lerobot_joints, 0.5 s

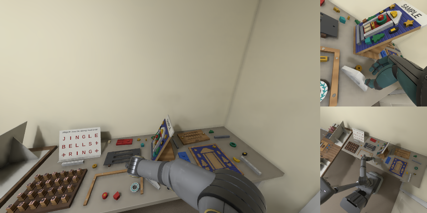R joints 30 6 66 121 -50 62 109, 411 114 76, 0 0 -100, 69 -72 0, 21, tips 13 22 104, 20 57 105, 5 56 105. Torso joints 406. Base. Camera 31 144 635, 91 -15 -39, -17 -99 0
{"j1.pos": 30.2, "j2.pos": 6.3, "j3.pos": 66.4, "j4.pos": 120.9, "j5.pos": -50.1, "j6.pos": 61.8, "j7.pos": 108.9, "grip.pos": 27, "thumb_x.pos": 12.7, "thumb_y.pos": 22.4, "thumb_z.pos": 104.4, "index_x.pos": 19.8, "index_y.pos": 56.6, "index_z.pos": 105.0, "middle_x.pos": 5.4, "middle_y.pos": 56.3, "middle_z.pos": 105.0, "t1.pos": 406.3, "forward.pos": 0.0, "left.pos": 0.0, "turn_left.pos": 0.0}

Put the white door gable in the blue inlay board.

{"j1.pos": 22.8, "j2.pos": 17.0, "j3.pos": 62.5, "j4.pos": 120.3, "j5.pos": -60.5, "j6.pos": 64.8, "j7.pos": 118.5, "grip.pos": 23, "thumb_x.pos": 12.7, "thumb_y.pos": 25.4, "thumb_z.pos": 104.4, "index_x.pos": 19.8, "index_y.pos": 54.6, "index_z.pos": 105.0, "middle_x.pos": 5.4, "middle_y.pos": 54.3, "middle_z.pos": 105.0, "t1.pos": 406.3, "forward.pos": -0.2, "left.pos": 0.0, "turn_left.pos": 0.0}
